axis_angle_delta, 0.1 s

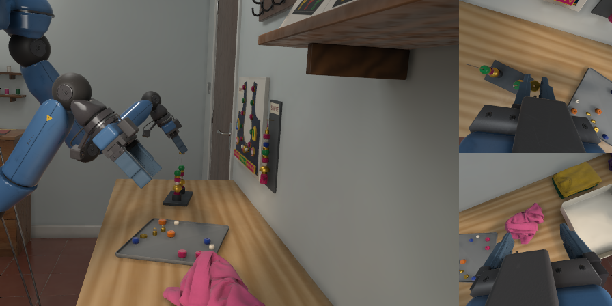R 536 -230 316, 70 0 -71, 0 -100 0, 94. L 495 606 235, 55 16 -82, 28 -96 0, 21. Camera 720 -1113 515, -2 99 -16, 100 3 5

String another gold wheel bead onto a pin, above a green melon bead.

right position: 0.0 0.0 0.0
left position: -1.5 3.2 0.2; rotation: -0.01 0.02 1.00 0.5; gripper: 0.0
